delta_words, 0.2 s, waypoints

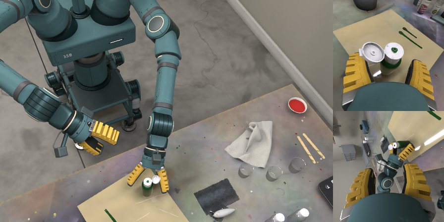R -101 837 414, 77 60 -22, -62 79 -3, 55. L 18 1015 359, -16 55 -82, -98 0 19, 75. Camera 1061, 6 84 53, 100 -8 0

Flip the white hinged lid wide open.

R right 1 tipaway 0 close 1 L right 5 up 10 away 22 tipaway 0 close 1
